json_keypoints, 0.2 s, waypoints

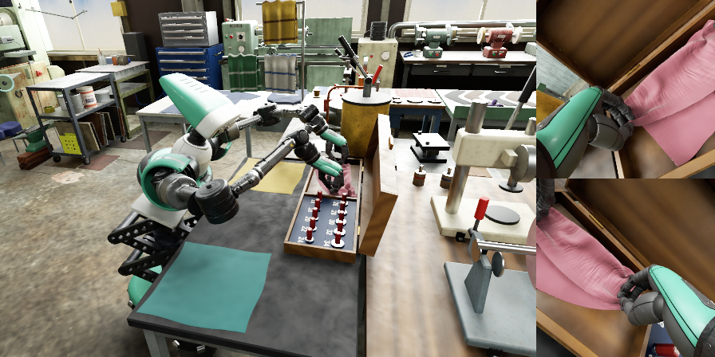R 660 -116 23, 6 0 -100, 100 8 6, 0, tips 17 51 119, 24 59 124, 5 49 120, -10 42 57, -21 41 51. L 685 99 23, 8 -1 -100, -98 15 -8, 0, tips 17 -43 120, 25 -58 125, 6 -55 123, -10 -41 57, -21 -41 52. Base. Camera 633 -1125 606, -16 87 -47, 99 16 -3
{"right": {"points": [653.8, -115.8, 143.2, 650.5, -116.7, 22.8, 670.4, -115.2, 23.9], "thumb": [17.1, 50.5, 118.7], "index": [24.3, 59.0, 124.4], "middle": [5.2, 49.2, 120.3], "ring": [-9.8, 41.7, 56.6], "little": [-21.4, 41.1, 51.4]}, "left": {"points": [674.8, 100.2, 142.9, 674.7, 100.7, 22.5, 694.4, 97.7, 24.1], "thumb": [17.3, -43.0, 120.5], "index": [25.1, -57.5, 124.6], "middle": [6.1, -55.0, 122.9], "ring": [-9.5, -40.8, 57.5], "little": [-21.4, -40.7, 51.8]}, "base": [0.0, 0.0, 0.000]}

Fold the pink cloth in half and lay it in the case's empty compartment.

{"right": {"points": [657.6, -115.7, 138.7, 654.3, -116.6, 18.4, 674.2, -115.1, 19.5], "thumb": [20.0, 72.9, 105.2], "index": [20.1, 39.5, 117.0], "middle": [5.2, 41.3, 116.3], "ring": [-9.9, 42.1, 56.0], "little": [-21.0, 41.0, 51.2]}, "left": {"points": [678.7, 99.4, 138.2, 678.3, 100.0, 17.8, 698.0, 97.0, 19.4], "thumb": [20.2, -71.8, 104.8], "index": [20.2, -38.4, 116.4], "middle": [4.8, -40.6, 115.2], "ring": [-10.5, -41.5, 56.8], "little": [-21.4, -41.6, 50.8]}}
